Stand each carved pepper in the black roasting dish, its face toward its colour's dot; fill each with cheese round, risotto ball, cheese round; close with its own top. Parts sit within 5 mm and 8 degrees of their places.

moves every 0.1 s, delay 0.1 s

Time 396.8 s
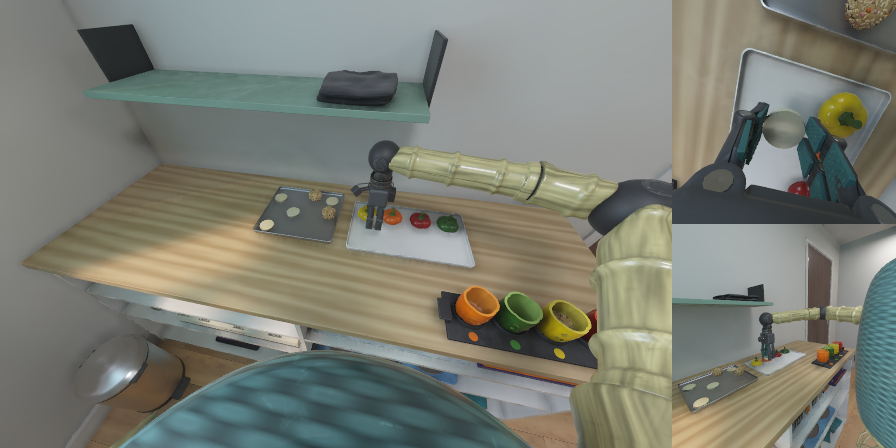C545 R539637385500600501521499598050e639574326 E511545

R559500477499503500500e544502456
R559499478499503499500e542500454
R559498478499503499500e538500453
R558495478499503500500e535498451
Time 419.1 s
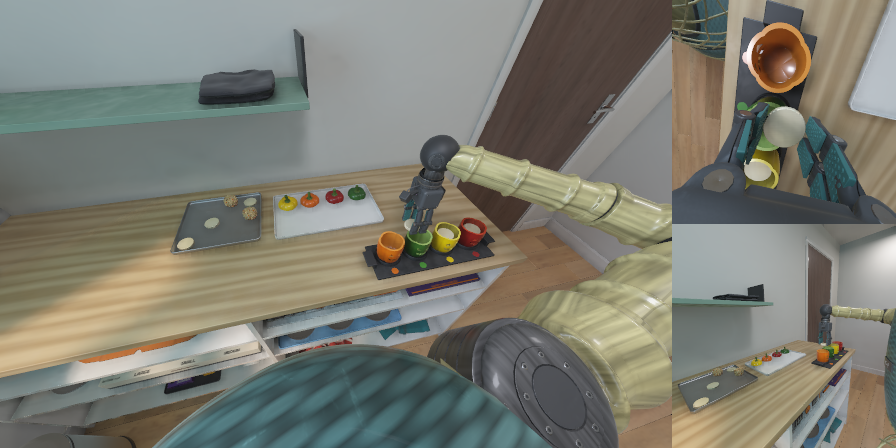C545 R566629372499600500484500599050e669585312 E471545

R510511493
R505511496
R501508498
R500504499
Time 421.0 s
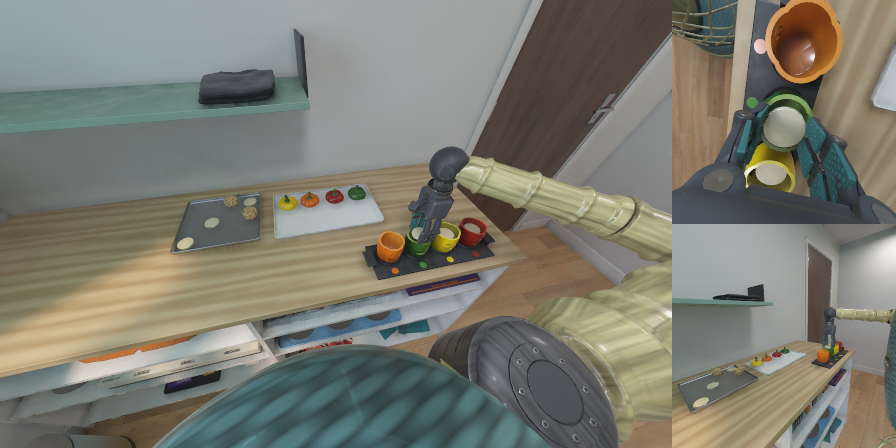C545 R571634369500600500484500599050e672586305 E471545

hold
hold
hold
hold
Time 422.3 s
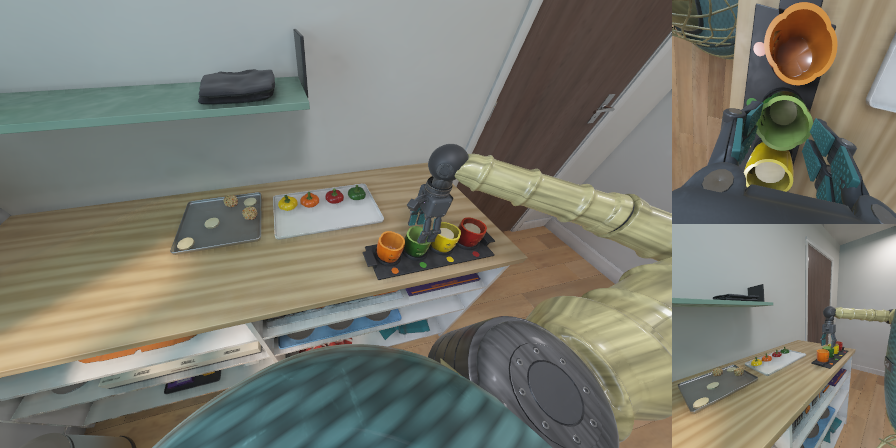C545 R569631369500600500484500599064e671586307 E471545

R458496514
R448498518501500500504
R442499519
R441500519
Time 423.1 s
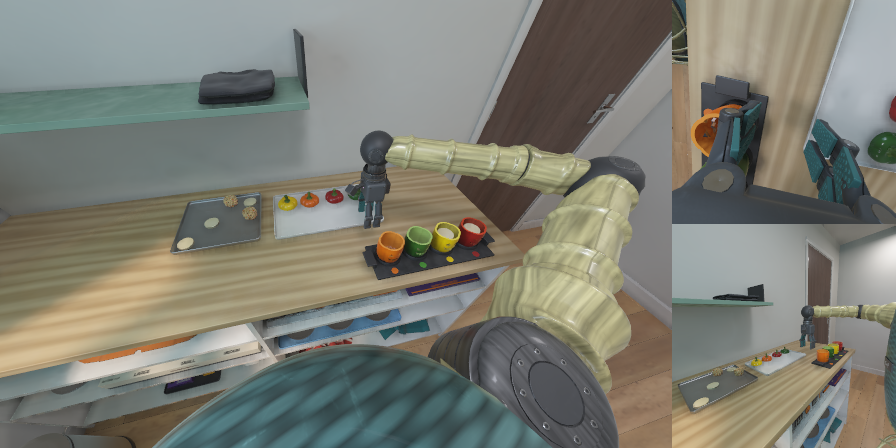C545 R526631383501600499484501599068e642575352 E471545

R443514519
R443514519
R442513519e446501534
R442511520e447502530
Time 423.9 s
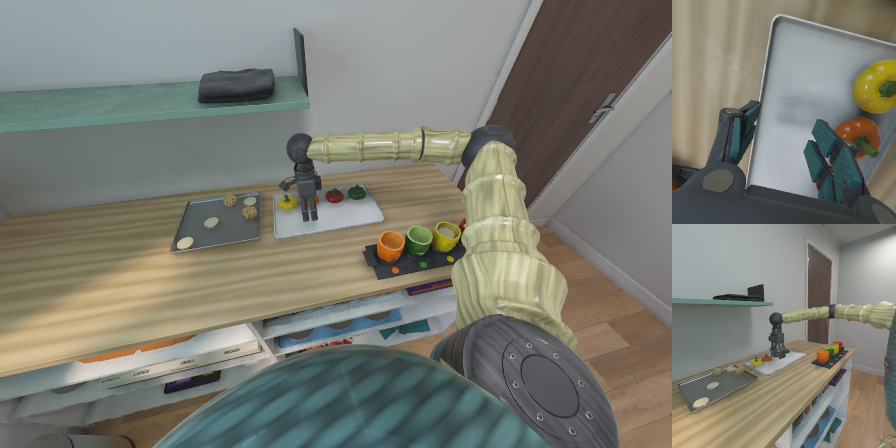C545 R476639400501600499484501599068e593573383 E471545

R441501520e443499514
R442501520e443500511
R442501520e443501508
R442501520e442501505
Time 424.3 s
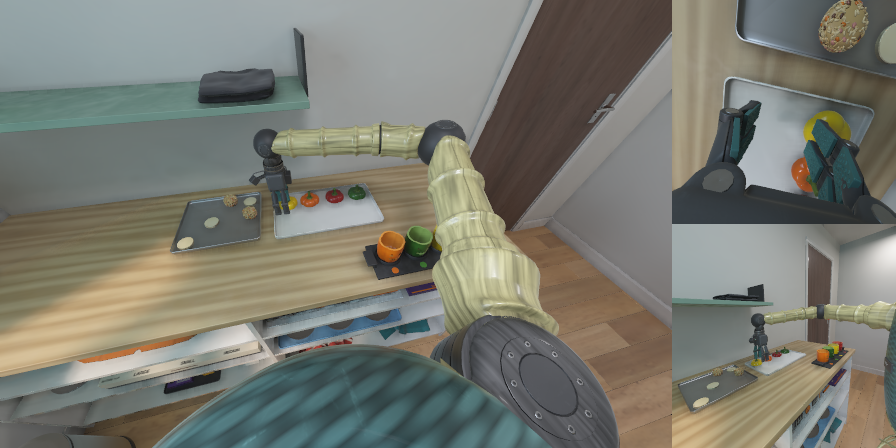C545 R450640409501600499484501599068e568573389 E471545

R441501521e438504503
R442501521e440503499
R444501520e440503496
R447501519502500500500e441505493
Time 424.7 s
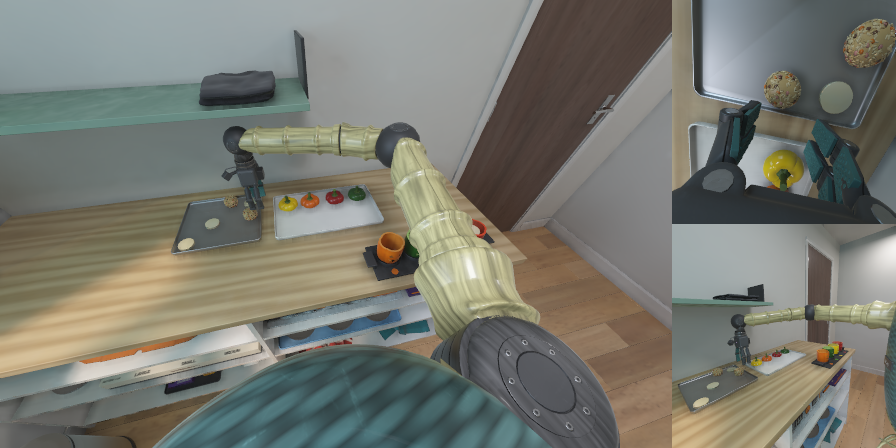C545 R424641418501600498484502599068e540574390 E471545

R451500518e447503490
R456501515e450505489
R463501514
R469501512
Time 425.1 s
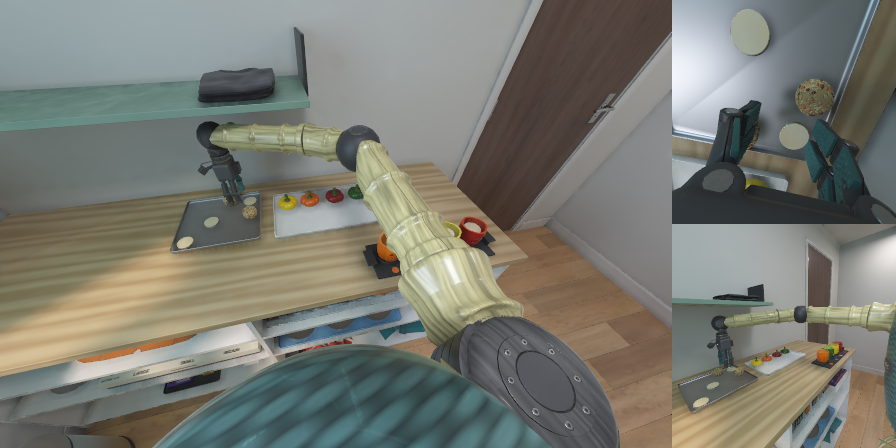C545 R402641425501600499484501599068e515576386 E471545

R475504510
R481504508
R488504506
R493502504
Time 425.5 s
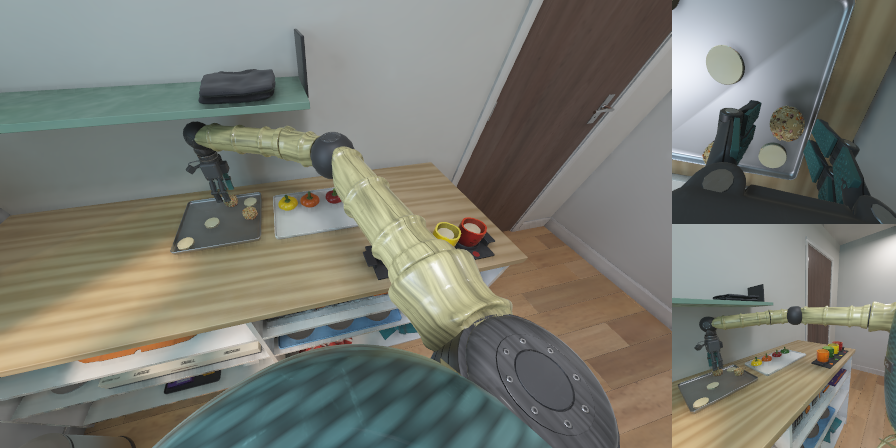C545 R391643429501600499484501599068e500577381 E471545

R496501502
hold
hold
hold
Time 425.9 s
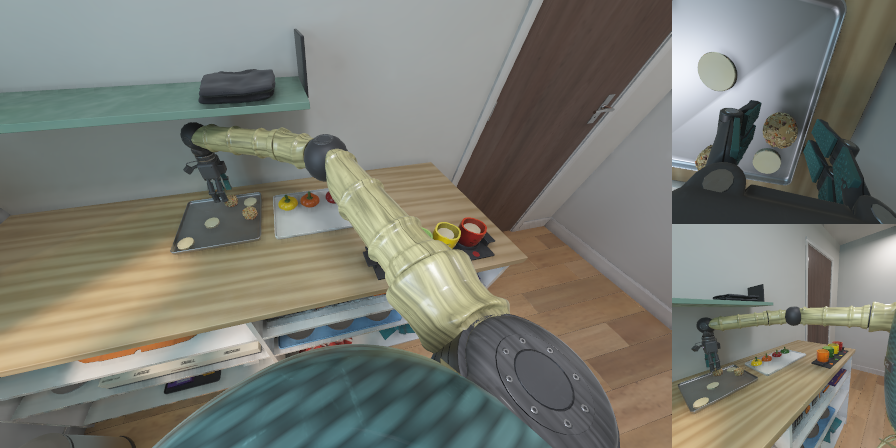C545 R388643430501600500484500599068e497578380 E471545

hold
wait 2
R501500500
hold
hold
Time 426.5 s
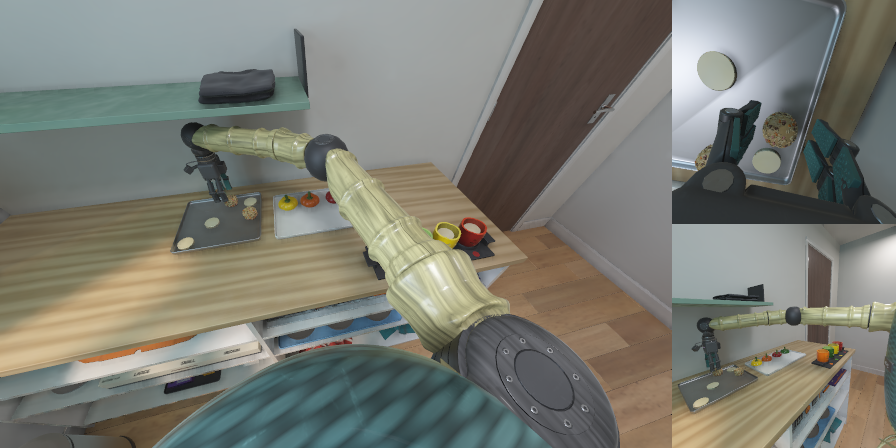C545 R388644430500600500484500599068e497578380 E471545

hold
R501503499
R501508499
R501512500e502510502
R501514500
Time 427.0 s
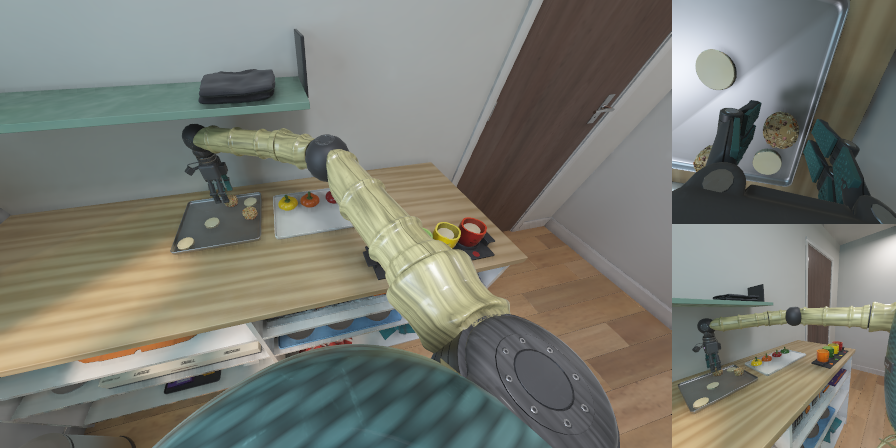C545 R389645430500600500484500599068e498578380 E471545

R501512500
R500507500
R499503500
hold
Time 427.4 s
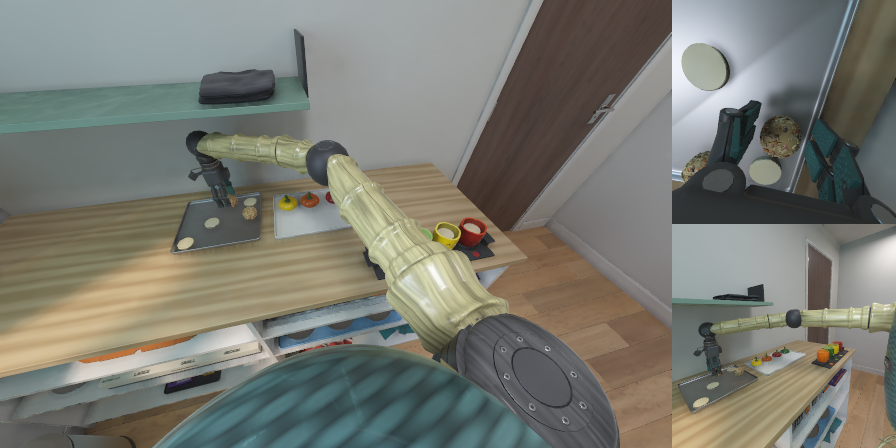C545 R389650430501600500484500599068e498582380 E471545

R500500499
R501499499500500501477
hold
R500500500500500500500
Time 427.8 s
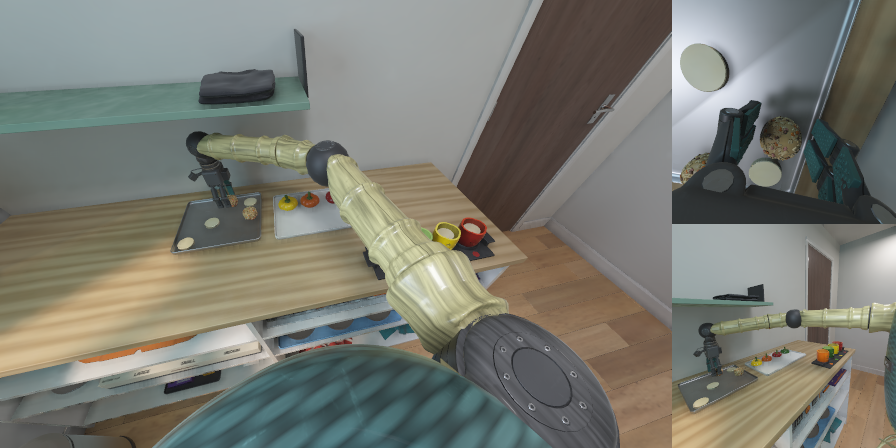C545 R389651430500600500484500599066e498582380 E471545

R499500500
hold
hold
hold
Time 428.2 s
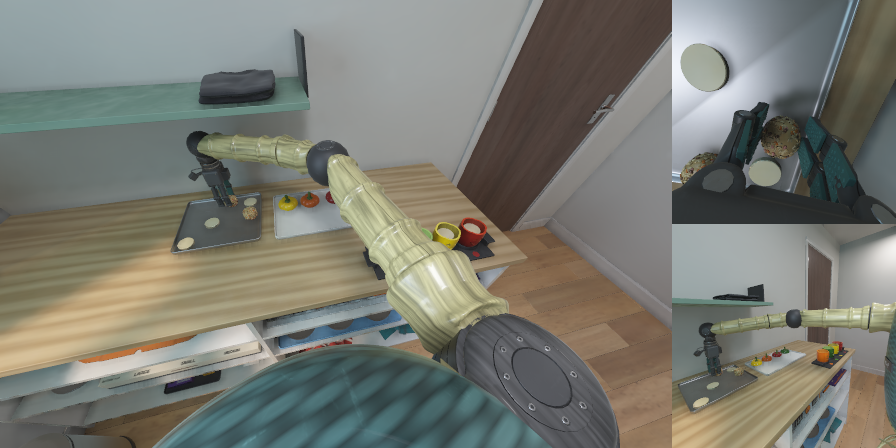C545 R389650430500600500484500599050e498582380 E471545

R500493500
R501486499
R505478498
R511476496e516489506
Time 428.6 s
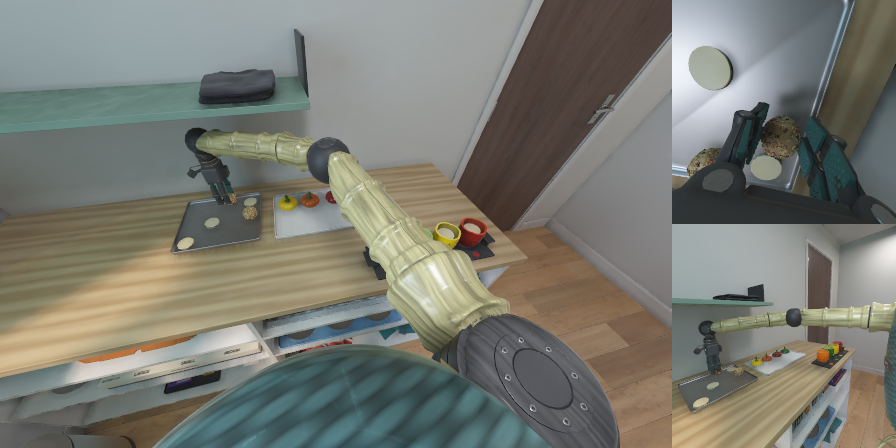C545 R390647429500600500484500599049e499580380 E471545

R527480490e537491513
R544490485e557492517
R556495482e568493517
R560497479e568496514
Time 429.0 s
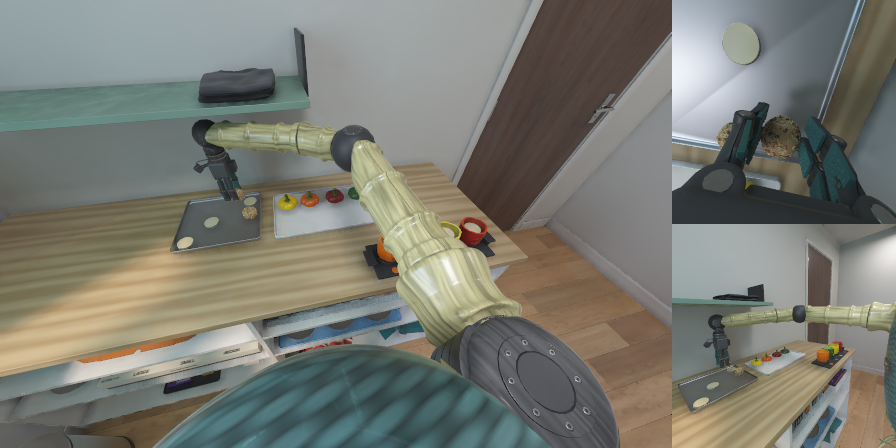C545 R404639425499600501484499599049e514574386 E471545

R561498478e567497510
R562500477e565498506
R562501478e564499502
R562501479e564498498
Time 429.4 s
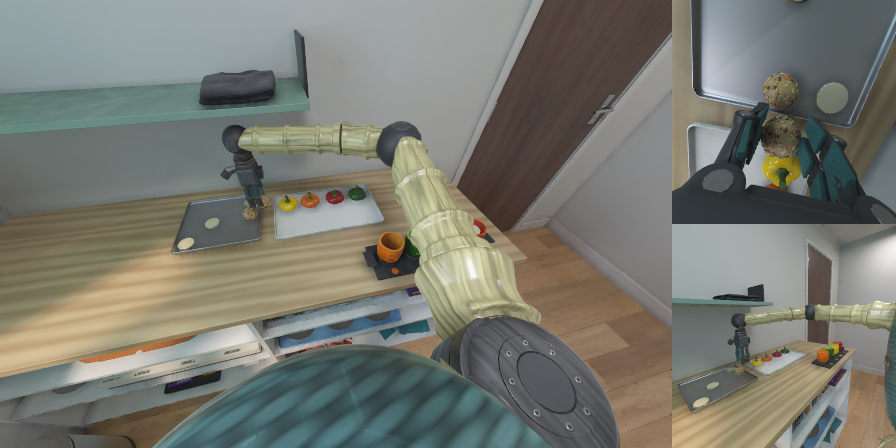C545 R430640415499600501484499599049e544574391 E471545

R561501478e563498494
R562500477e564501491
R562498478e563500488
R562499478e560499485
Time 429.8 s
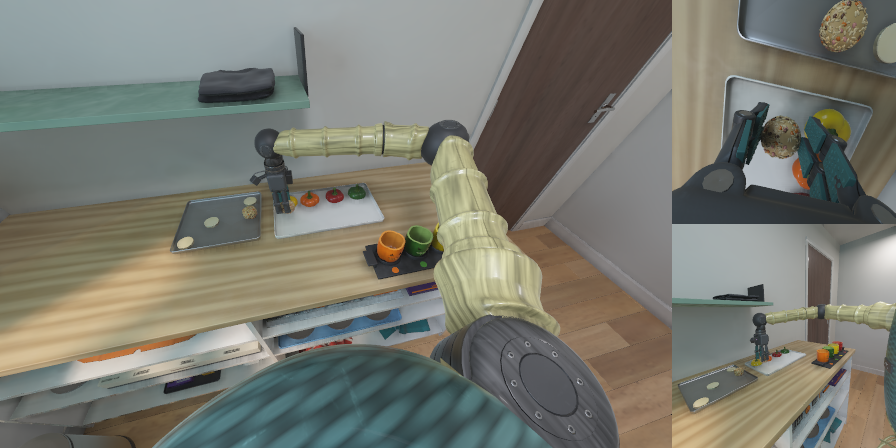C545 R457639406499600501484499599049e573573388 E471545

R562501478e561500481
R561499478e560503478
R561493479e558503475
R559486479e558497471
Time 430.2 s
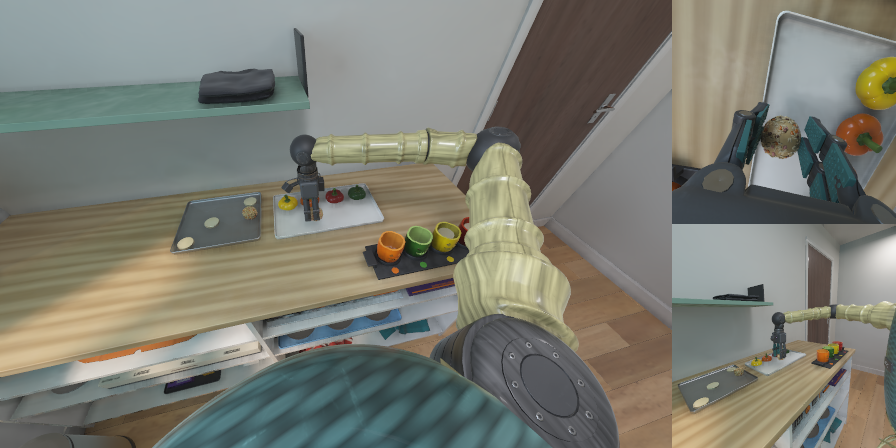C545 R484639397499600501484499599049e600574380 E471545

R559483479e557497467
R558480479e556501464
R559479479e553502461
R558481479e551504458
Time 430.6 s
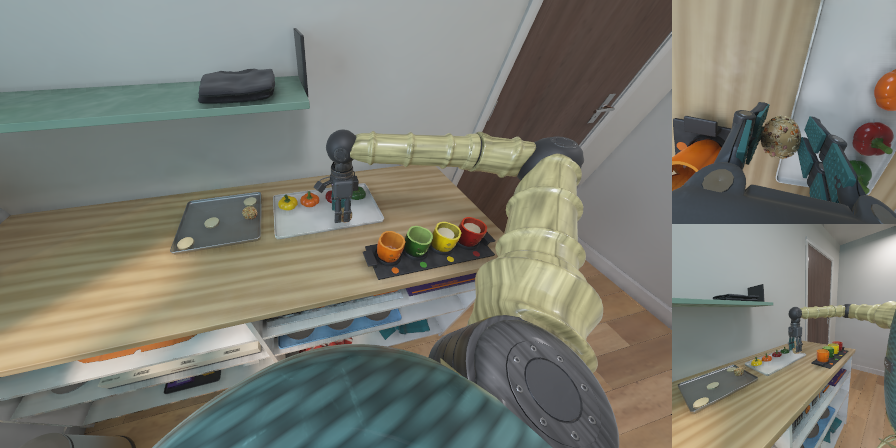C545 R510631388499600501484499599049e625573366 E471545

R559482479
R559485479
R557491480
R554497481
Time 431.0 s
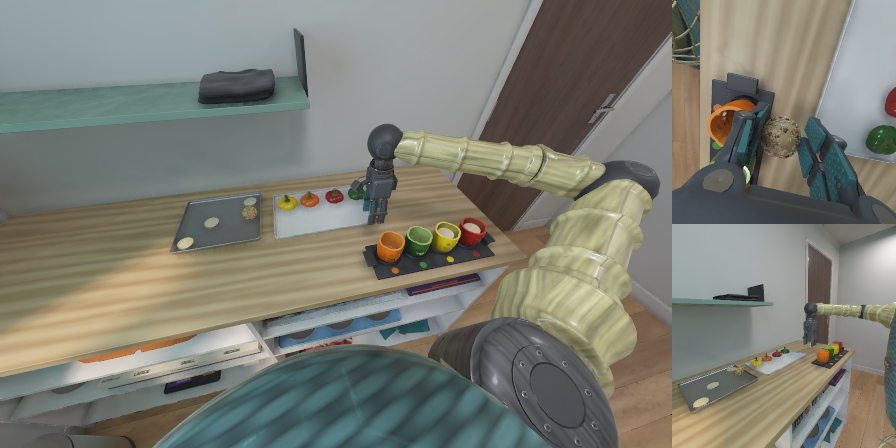C545 R536624379499600501484499599049e648576346 E471545

R550499483
R546500484
R540501486
R535502488e519508461
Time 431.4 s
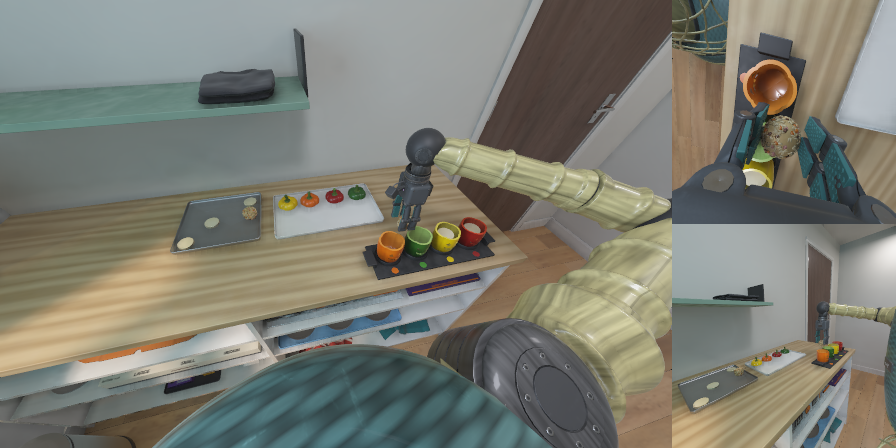C545 R557624372499600501484499599049e663582323 E471545

R525509491
R516516494
R507518498
R502516499499500500500
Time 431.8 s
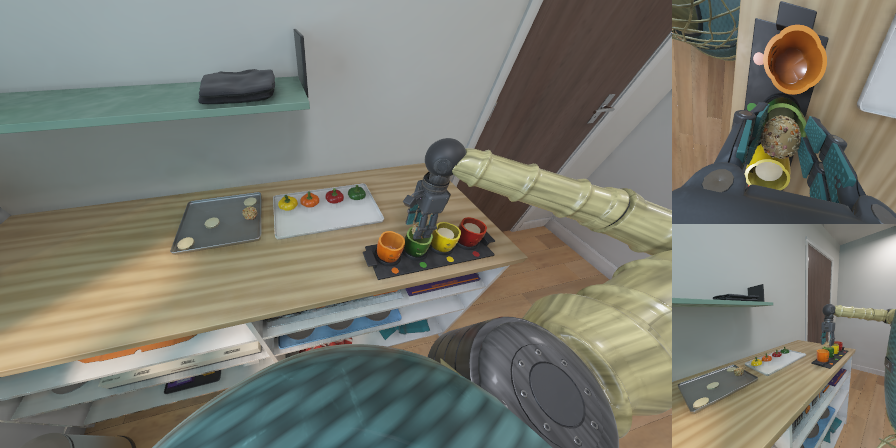C545 R567629368500600501484499599049e670585309 E471545

R500511499
R500507499
hold
hold
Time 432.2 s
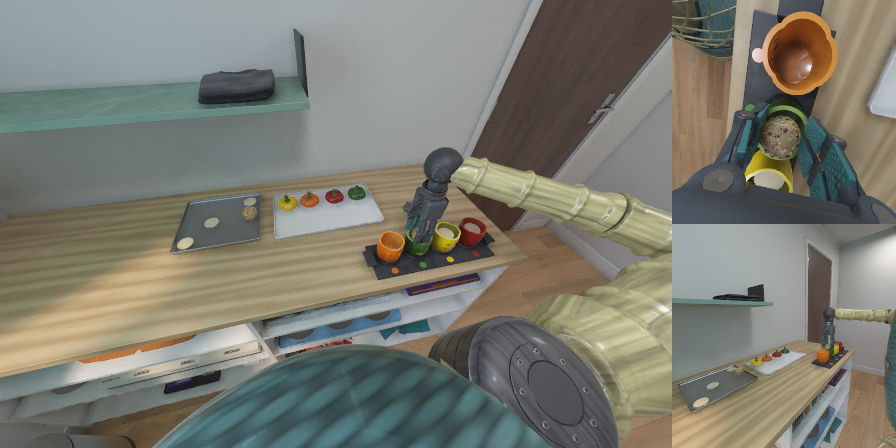C545 R567634368500600500484500599049e670586308 E471545

R499499500
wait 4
R499499500
hold
hold
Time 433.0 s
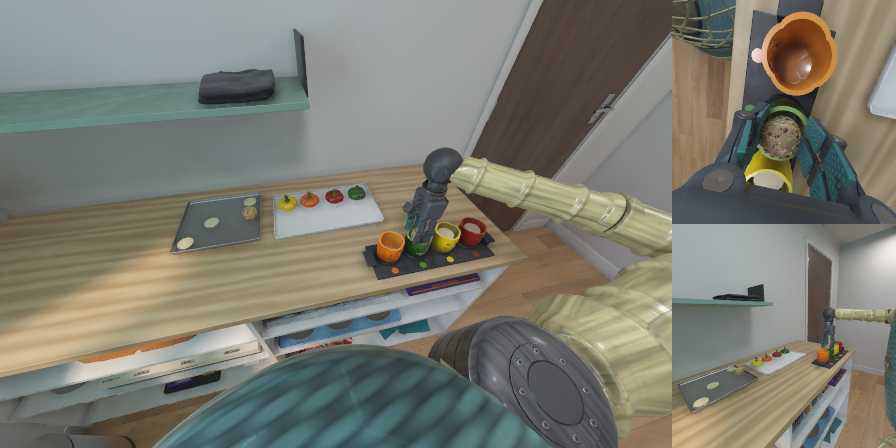C545 R567634368500600500484500599049e670586308 E471545

hold
R499500499500500500540
R499500499500500500540
R499500500500500500540
R500499500500500500538
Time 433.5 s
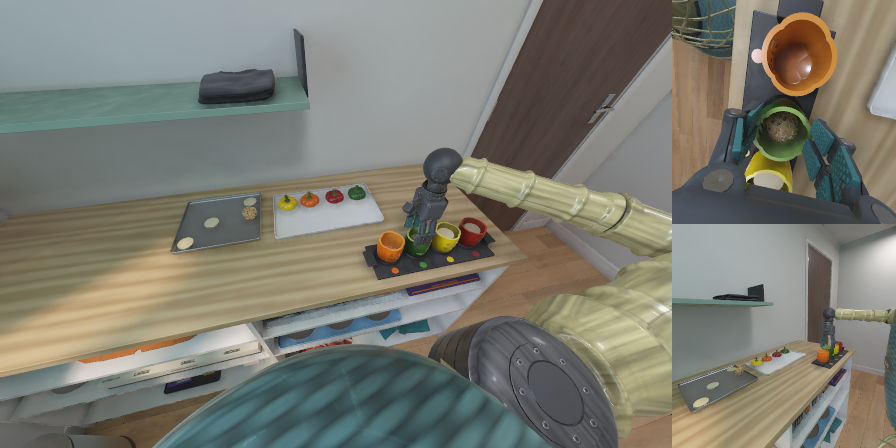C545 R567634368500600500484500599074e670586308 E471545

hold
hold
hold
R499500500
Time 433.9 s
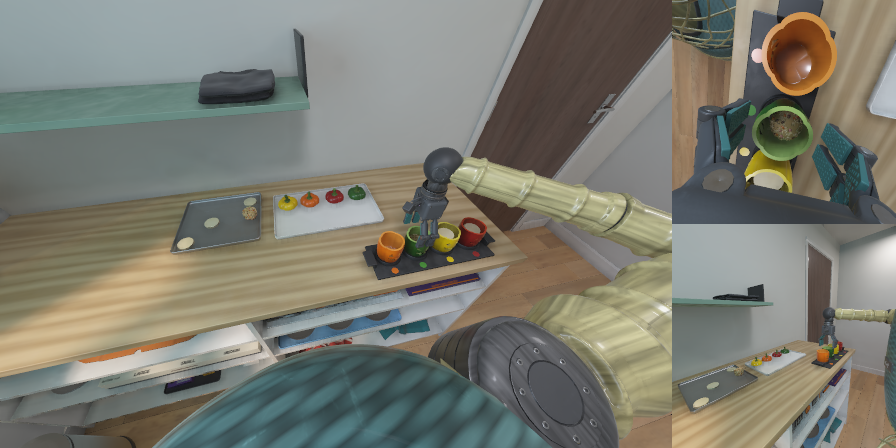C545 R567634368500600500484500599091e670586308 E471545

hold
hold
hold
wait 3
R505499501501500500460
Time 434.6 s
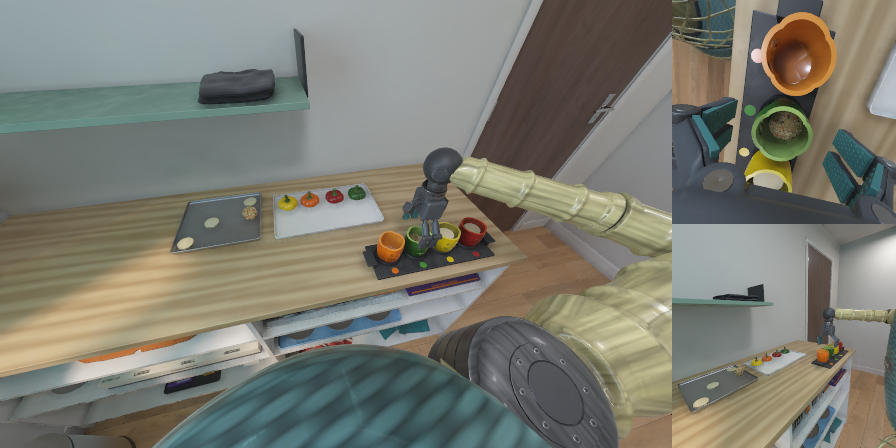C545 R567634368500600500484500599112e670586308 E471545

R510498502500500500460
R508498501500500500460
R502499500500500499460
R499499500500500499460
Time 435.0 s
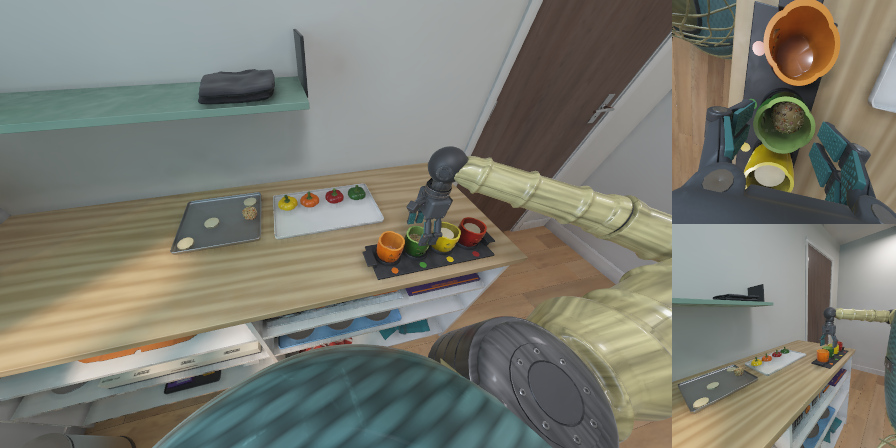C545 R570634369500600500484500599071e671586306 E471545

R499499500500500500460
R500500499500500500460
R500501499500500500472
R499505501
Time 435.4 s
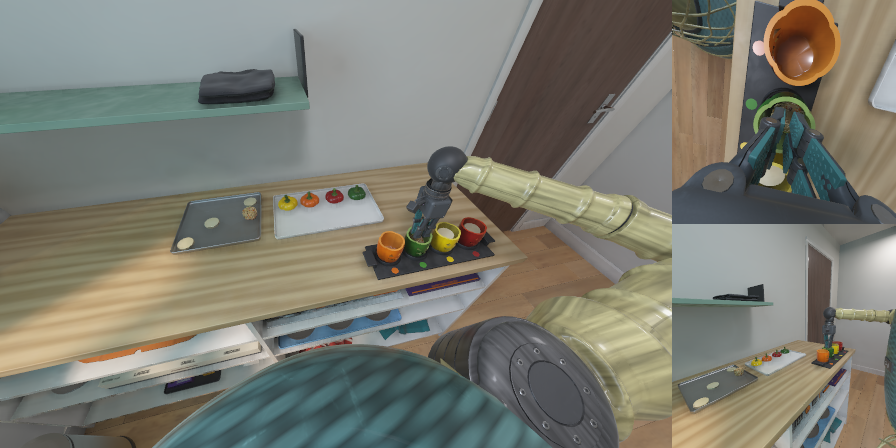C545 R570634369500600500484500599001e671586306 E471545

R498510502
R499514502
R499514501
R499510499
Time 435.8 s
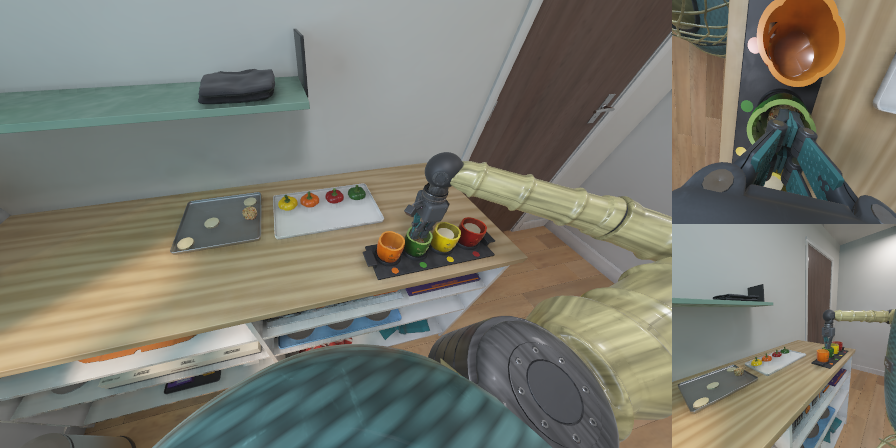C545 R569638370500600500484500599000e671586306 E471545

R499506499
R500503498
R501501497
R502500497
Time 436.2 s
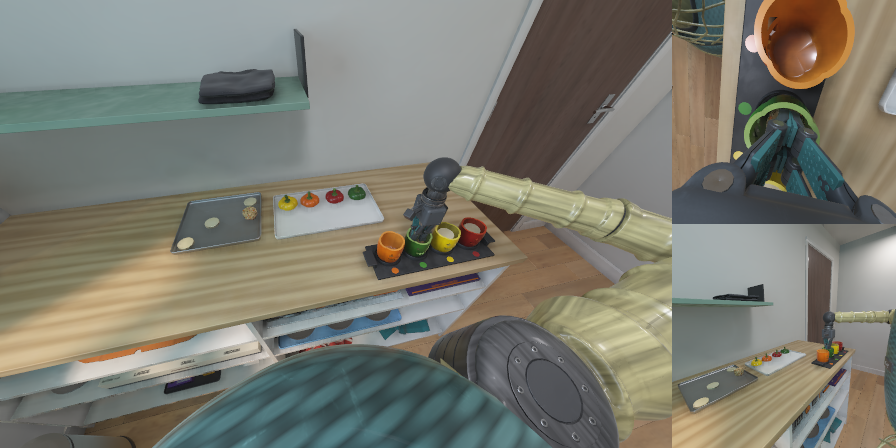C545 R569641369500600500484500599000e671586306 E471545

R502500497
hold
hold
R500496499
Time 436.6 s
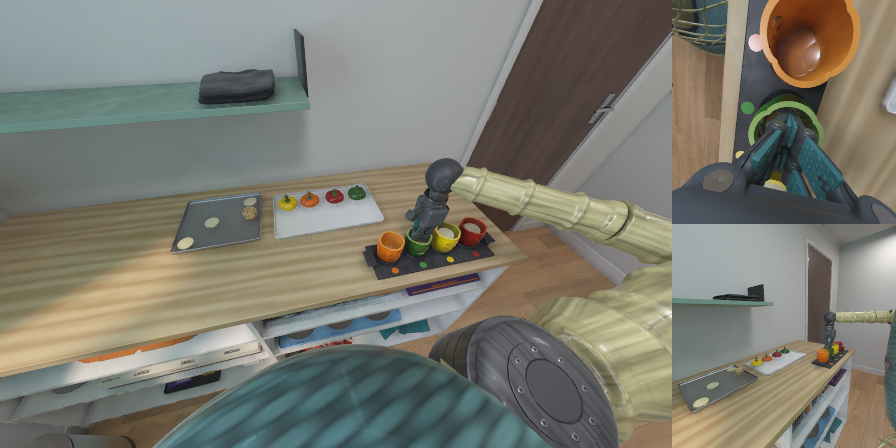C545 R570641368500600500484500599000e672586305 E471545

R500491499
R498483501
R498480502500500500540
R499486501500500500540
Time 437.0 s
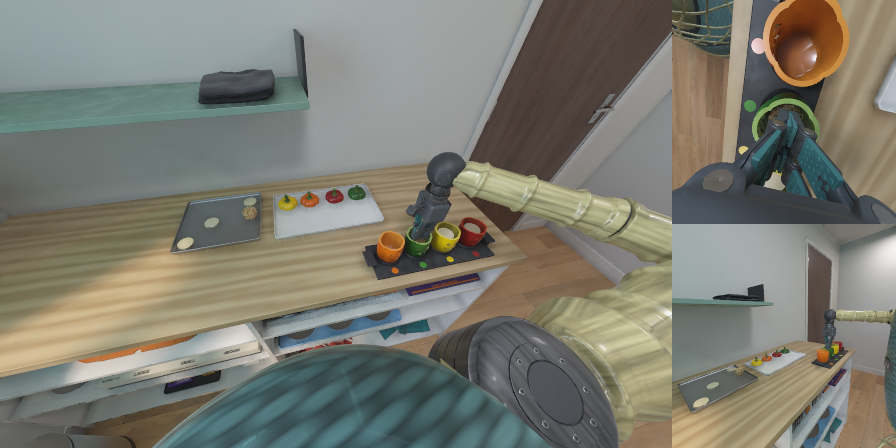C545 R570636369500600500484500599000e671586305 E471545

R499495500500500500540
R499500500500500500540
R499500500500500500531
hold
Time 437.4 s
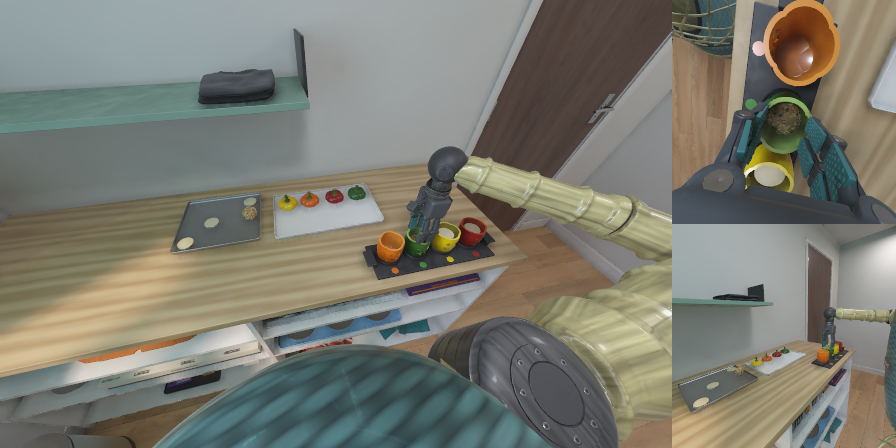C545 R570634369500600500484500599055e671586306 E471545

hold
hold
R500500500
R500501500
hold
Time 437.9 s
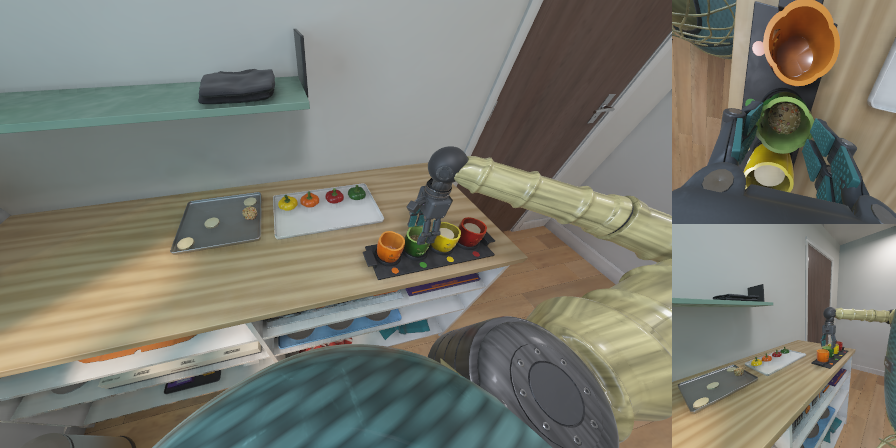C545 R570634369500600500484500599064e671586306 E471545

hold
R499500500
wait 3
R497494499
R493488500
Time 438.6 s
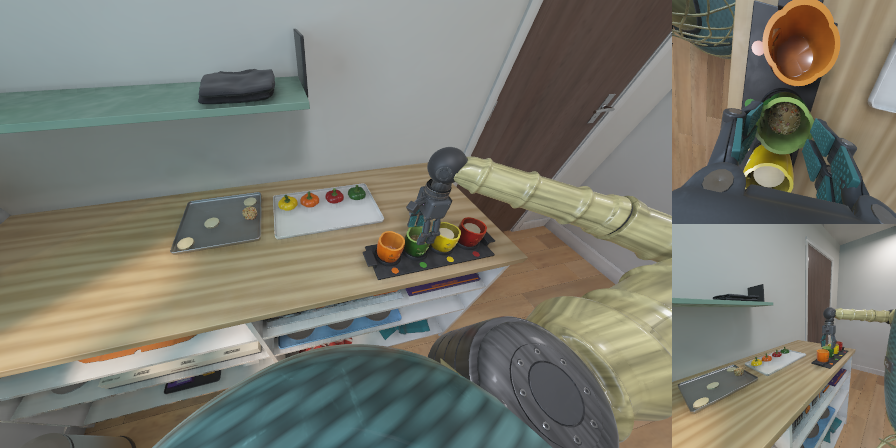C545 R570634369500600500484500599064e671586306 E471545

R481488500
R467491501
R453495502
R442498502500500500496
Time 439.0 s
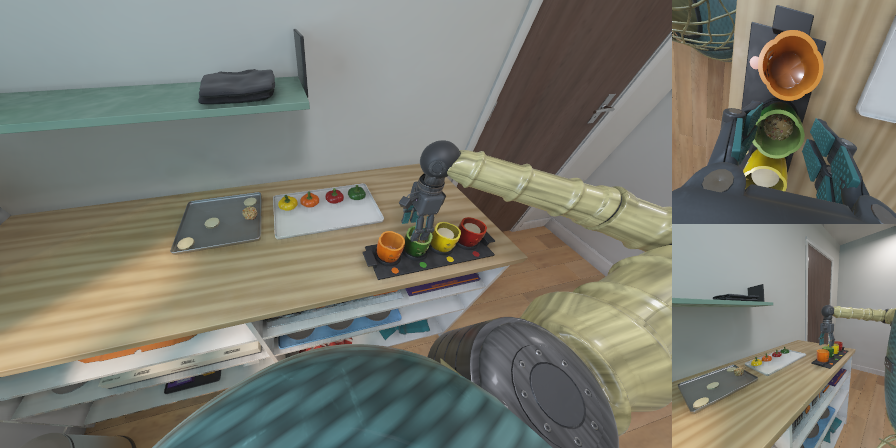C545 R562630369500600500484500599064e668585314 E471545

R438500502
R436500502500500500500
R436501502
R435503502e448488557
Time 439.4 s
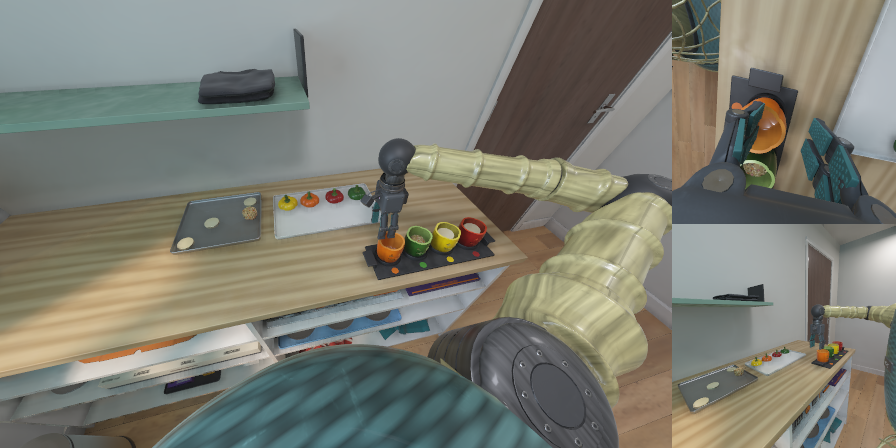C545 R536629370500600500484500599060e652577341 E471545

R435505501e445492553
R436506502
R436506502
R435506502e437494540
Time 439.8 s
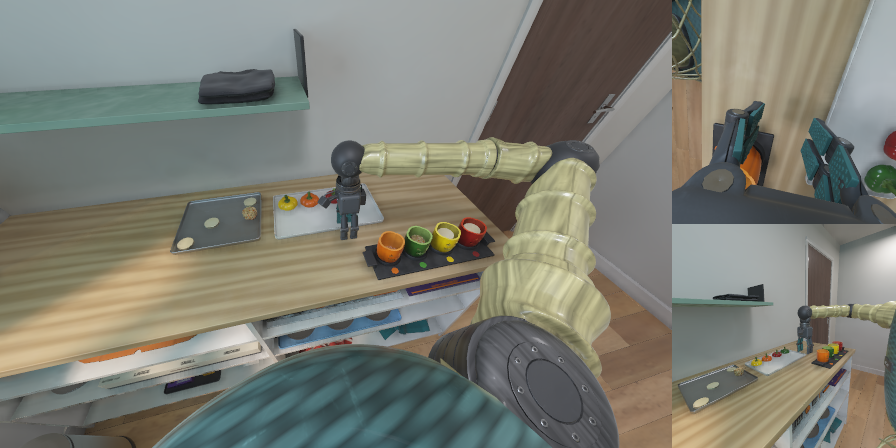C545 R508631371501600500484500599060e627573364 E471545

R436506502e437497535
R436506502e436496530
R437507502e437498526
R436506502e435499522
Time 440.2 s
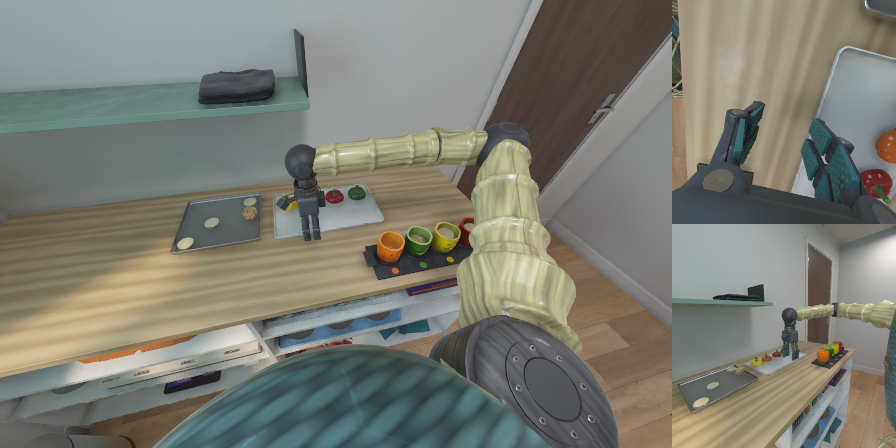C545 R480634372501600500484501599060e599569380 E471545

R436505503e437500518
R436507502e435501514
R436506503e436500510
R436506503e438503507
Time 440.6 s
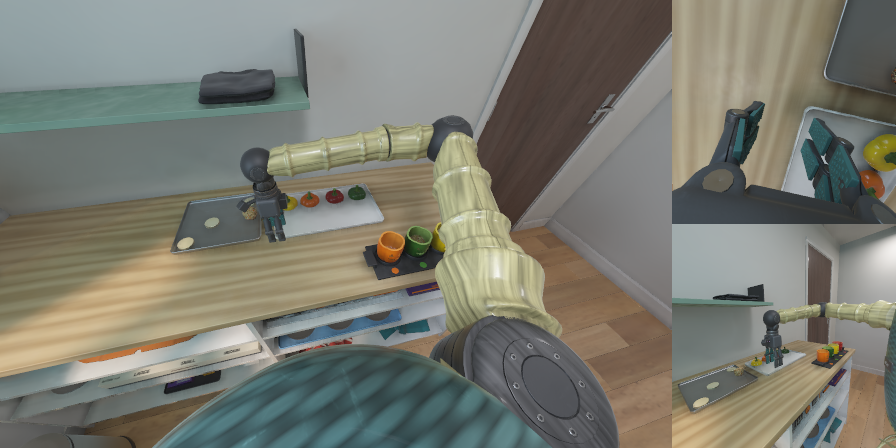C545 R452637373501600499484501599060e570570389 E471545

R437505503e437505503
R437505503e438504500
R436506502501500501500e438505497
R436506503e440505494
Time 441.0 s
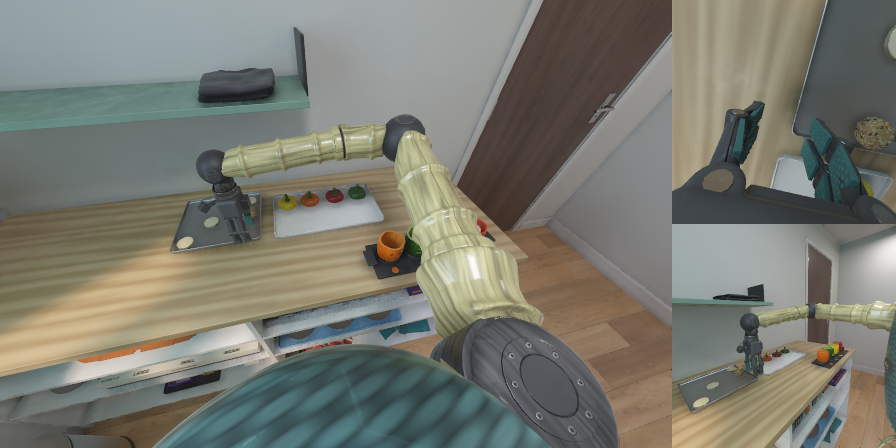C545 R424639373501600499484501599060e542570390 E471545

R438507503e442507491
R440505503e443505488
R445505503e447504486
R451504502e454505486
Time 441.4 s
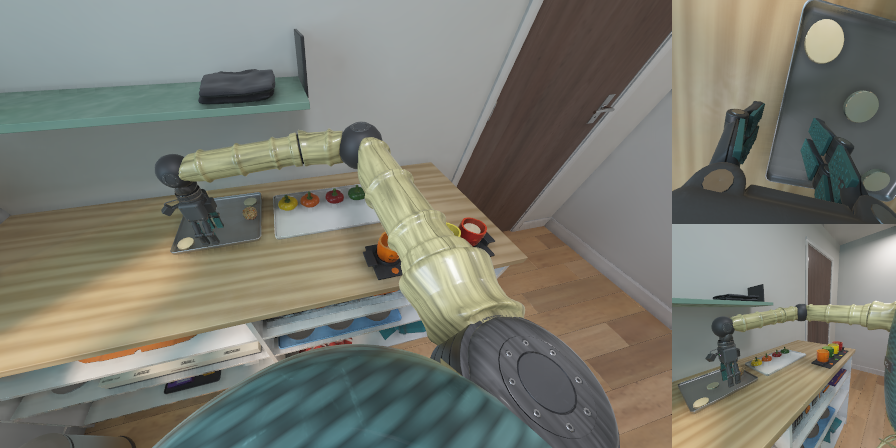C545 R397642374501600499484501599060e515573386 E471545

R459503503e462506487
R464502503e466503487
R471504502e474505489
R478502502e479503491
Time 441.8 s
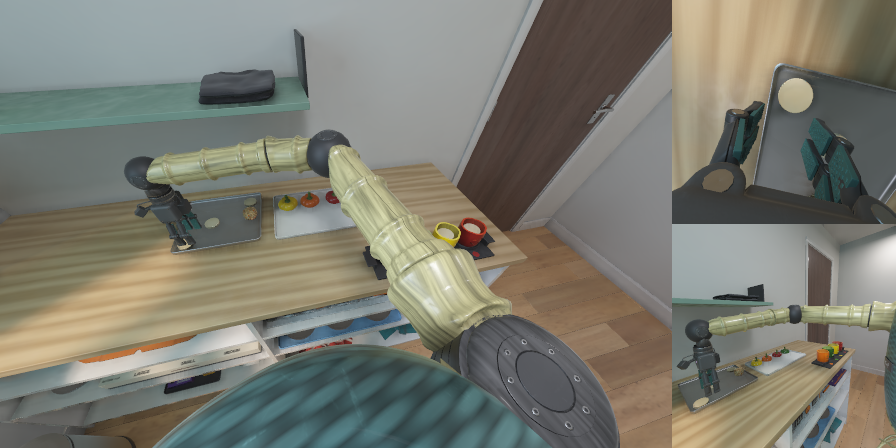C545 R378644375501600499484501599060e497575380 E471545

R485501502e485501493
R491501502e491503496
R495499502
hold
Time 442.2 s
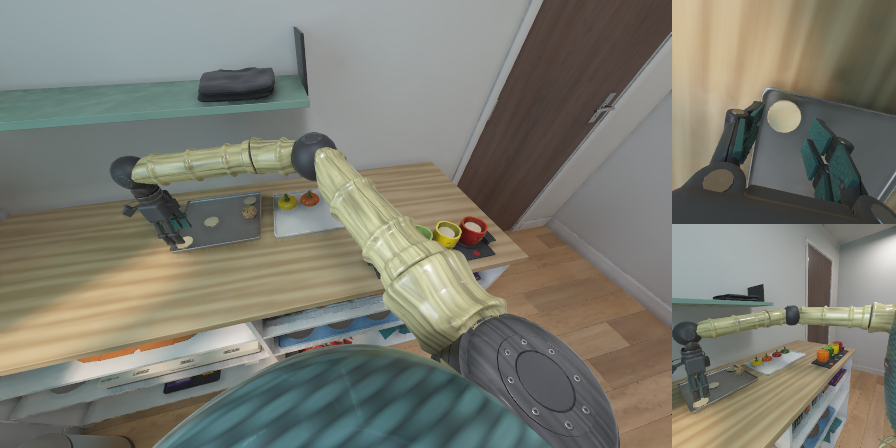C545 R371644375500600500484500599060e490576376 E471545

hold
hold
hold
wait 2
R501500500
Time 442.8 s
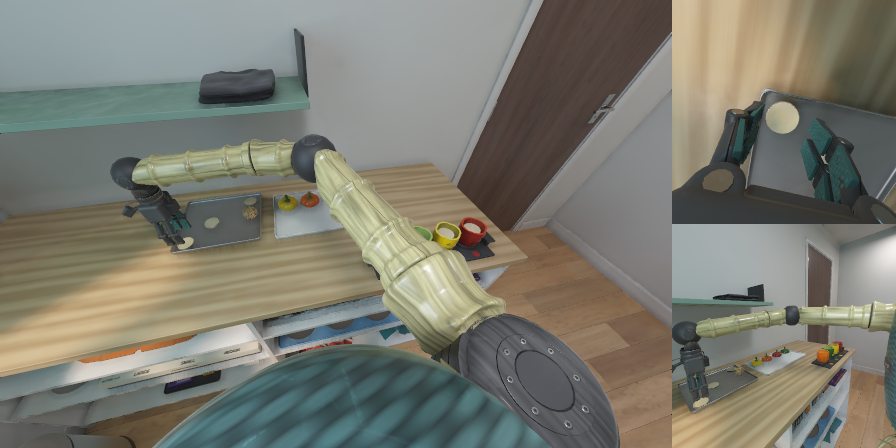C545 R370644375500600500484500599060e490576376 E471545

hold
hold
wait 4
R500499499500500500460
R500500499500500500460
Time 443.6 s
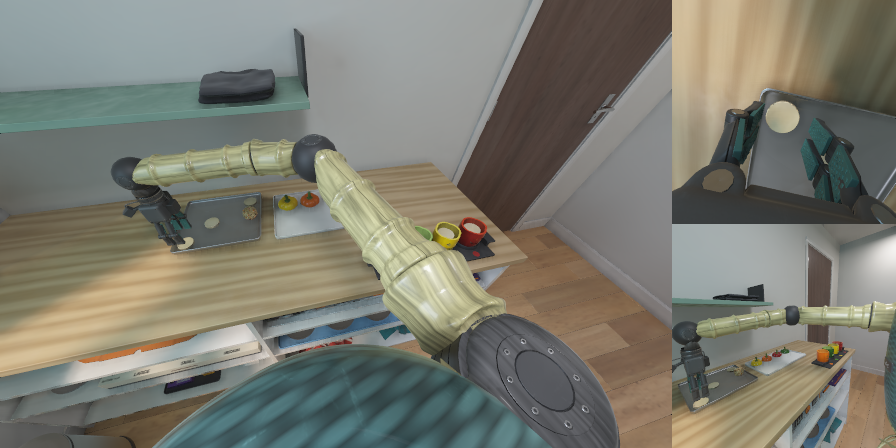C545 R370644375500600500484500599060e490576376 E471545

R500500500500500500460
R500500500500500500460
R500499500500500500476
hold
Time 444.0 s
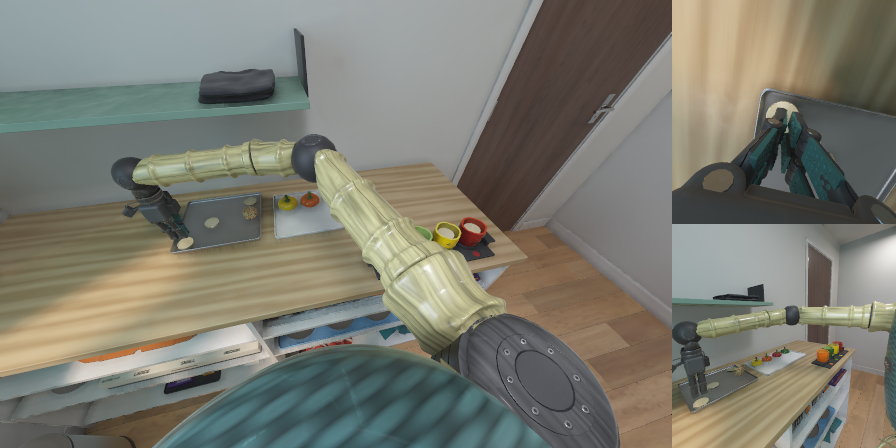C545 R370644375500600500484500599000e490576376 E471545

R500502500
R500506499
R500509498
R500509498
